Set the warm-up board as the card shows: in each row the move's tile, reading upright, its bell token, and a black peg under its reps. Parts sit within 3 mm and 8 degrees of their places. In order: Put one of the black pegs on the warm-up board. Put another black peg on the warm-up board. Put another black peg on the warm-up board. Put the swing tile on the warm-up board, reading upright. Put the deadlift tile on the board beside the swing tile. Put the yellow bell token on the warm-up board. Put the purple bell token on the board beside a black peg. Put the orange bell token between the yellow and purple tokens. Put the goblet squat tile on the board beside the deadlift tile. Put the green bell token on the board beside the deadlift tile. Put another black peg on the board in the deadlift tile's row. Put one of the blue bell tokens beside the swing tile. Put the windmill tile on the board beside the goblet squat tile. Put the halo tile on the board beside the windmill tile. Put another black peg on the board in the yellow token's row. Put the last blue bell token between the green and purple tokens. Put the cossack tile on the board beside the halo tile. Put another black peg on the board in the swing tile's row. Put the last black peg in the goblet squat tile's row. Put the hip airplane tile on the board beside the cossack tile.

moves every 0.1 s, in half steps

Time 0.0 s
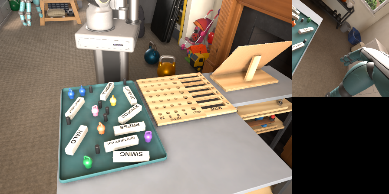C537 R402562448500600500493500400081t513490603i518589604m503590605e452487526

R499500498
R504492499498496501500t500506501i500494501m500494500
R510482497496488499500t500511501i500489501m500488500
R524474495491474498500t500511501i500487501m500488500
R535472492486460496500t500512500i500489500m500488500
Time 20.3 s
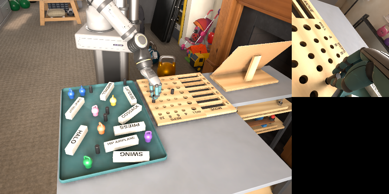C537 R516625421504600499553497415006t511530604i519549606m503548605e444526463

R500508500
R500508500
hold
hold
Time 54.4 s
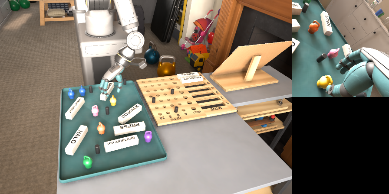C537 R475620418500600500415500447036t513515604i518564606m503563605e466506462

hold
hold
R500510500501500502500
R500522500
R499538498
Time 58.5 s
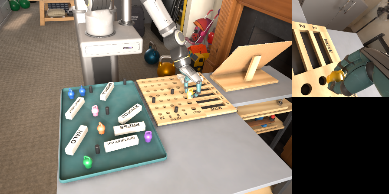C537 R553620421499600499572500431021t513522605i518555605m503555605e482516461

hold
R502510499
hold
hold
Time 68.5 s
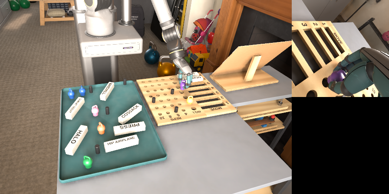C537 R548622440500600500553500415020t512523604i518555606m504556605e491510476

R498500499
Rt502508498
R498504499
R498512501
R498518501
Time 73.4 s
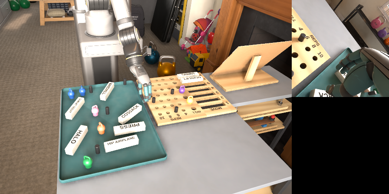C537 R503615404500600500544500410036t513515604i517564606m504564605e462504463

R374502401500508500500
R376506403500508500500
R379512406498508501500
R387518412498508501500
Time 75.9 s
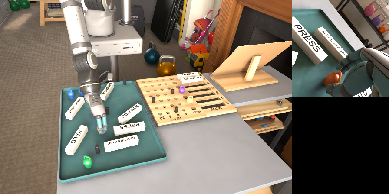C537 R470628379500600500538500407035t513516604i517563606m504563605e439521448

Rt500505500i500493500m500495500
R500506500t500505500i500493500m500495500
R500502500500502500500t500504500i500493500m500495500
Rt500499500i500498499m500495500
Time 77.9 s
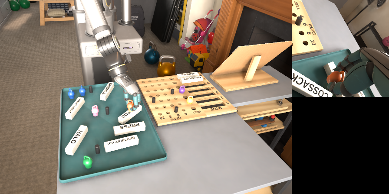C537 R497617396500600499571500430021t513520605i518554605m503553605e444512454

R623488579502446499500
R623490579502446499500
R623494581500446500500
R621496581499446498500
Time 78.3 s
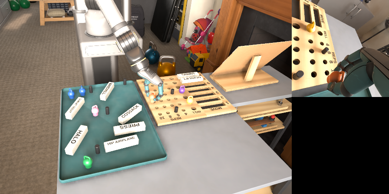C537 R517615408499600500588500453021t513520605i518554605m503553605e449512453

R621502579499448498500
R621504579502446499500e563526486
R620510578502448499500
R618516576502448499500
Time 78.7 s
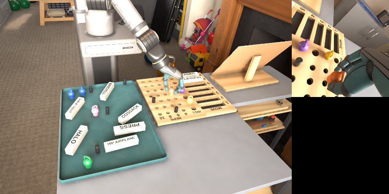C537 R536616421499600500598500480021t513520605i518554605m503553605e458516451

R603524568500456500500
R583530555499464498500
R552532535499478498500
R526530517
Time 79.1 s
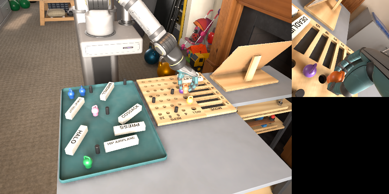C537 R550620430500600500600500501021t513520605i518554605m503553605e468523449

R508520506500496500500
hold
hold
hold
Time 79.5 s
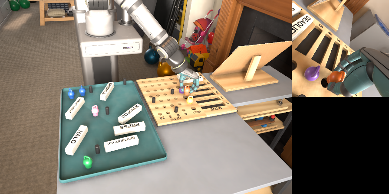C537 R551623431500600500600500503021t513520605i518554605m503553605e469525448

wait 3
R498498499
hold
hold
R498490501501500502500
R500484500502500506500
R500484500501498512500
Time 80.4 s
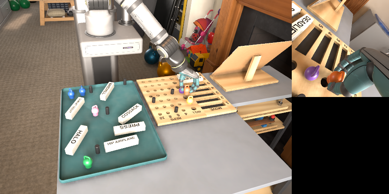C537 R551622431499600500600501503021t513520605i518554605m503553605e469524449

R502486499503498518500
R502492499504500520500
R504498499504500520500
R502508499502500514500
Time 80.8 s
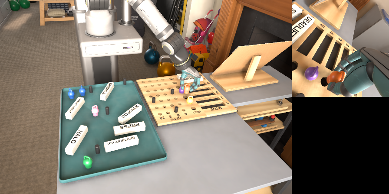C537 R551620431489599502599511504021t513520605i518554605m503553605e475522452

R500514500
R500514500
hold
hold
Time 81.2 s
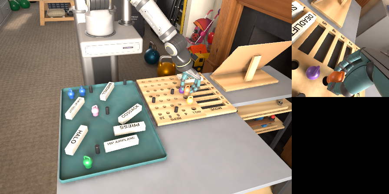C537 R551622431486599502599514504021t513520605i518554605m503553605e477523452

hold
hold
R498502499500506500500
R498506499500510500500
R498508499500514500500
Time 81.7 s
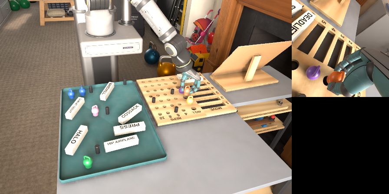C537 R551623431486599502599514501021t513520605i518554605m503553605e477523453

R498510499500516500500
R498512499500512500500
R498514501
R498514499
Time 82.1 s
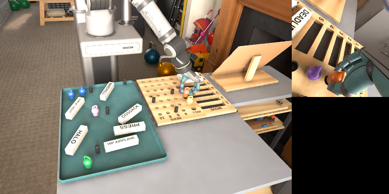C537 R551625431486599503599514495021t513520605i518554605m503553605e479523453

R498514501
R499510498
R500508500
R500508500
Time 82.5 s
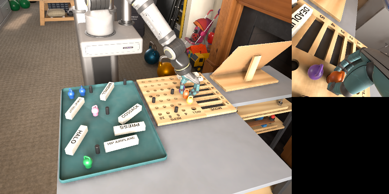C537 R551627431486599503599514495021t513520605i518554605m503553605e479524453

R498508501
hold
hold
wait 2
Rt500503500i500498500m500499500
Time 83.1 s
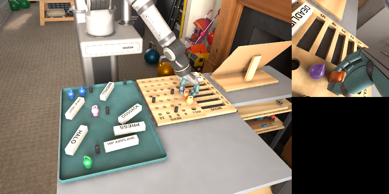C537 R551628431486599503599514495021t513520605i518554605m503553605e479525453

Rt499500500i500499500m500499500
R500500500t500499500i500501500m500501500
Rt500499500i500502500m500502500
Rt500498500i500503500m500503500
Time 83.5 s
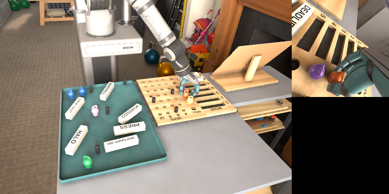C537 R551628431486599503599514495024t512518605i518555605m503554606e479525453

Rt500497500i500503500m500503500
Ri500506500m500507500
hold
hold
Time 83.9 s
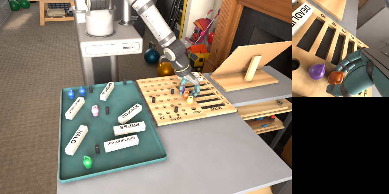C537 R551628431486599503599514495032t512516605i518561605m503560606e479525453

Rt500500499
Rt500501500
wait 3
R498478499
R496454499
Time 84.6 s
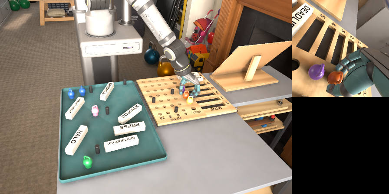C537 R551627431486599503599514495033t512517605i518562605m503562606e479525453

R489424497
R474406495499502498500
R437416485
R398436478499504496500
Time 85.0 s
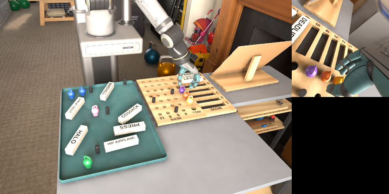C537 R546614430487599503599513494033t512517605i518562605m503562606e474516455

R366462470499506496500
R351476468500506494500
R347486469500506494500
R345490470501506496500
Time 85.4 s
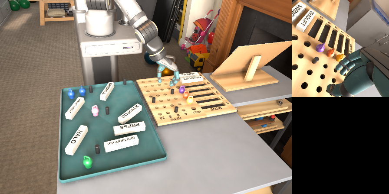C537 R524610425490599503599510491033t512517605i518562605m503562606e456510455

R345494468499506496500
R345496468499506496500
R345498468498506494500
R345500468
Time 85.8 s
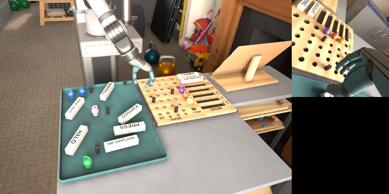C537 R500610420493600502599507487033t512517605i518562605m503562606e437508458

R344504466498506494500
R345506468499506496500
R345508468498506494500
R345510468499506496500
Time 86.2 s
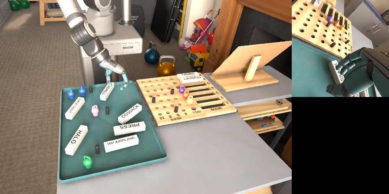C537 R476611415496600501599504484033t512517605i518562605m503562606e420511463

R345514468499506496500
R347518467499506496500
R354526470499506496500
R365532473499506496500
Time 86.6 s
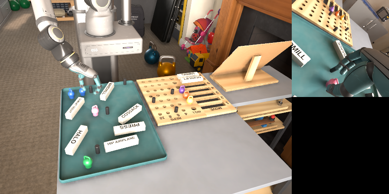C537 R453614410499600501598502481033t512517605i518562605m503562606e409516469

R389540478499504496500
R420542484
R454534491
hold
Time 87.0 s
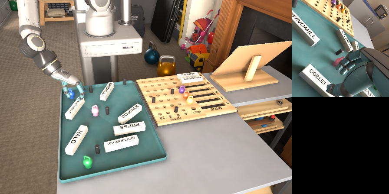C537 R440620407500600500598500480033t512517605i518562605m503562606e403524470

R491508498
hold
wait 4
R502498499
R504498499
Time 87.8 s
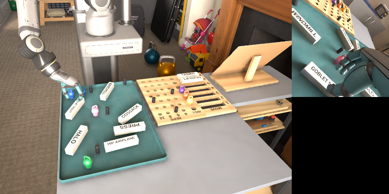C537 R440620407500600500598500480033t512517605i518562605m503562606e402524469

hold
hold
hold
hold
R500512500500502500500
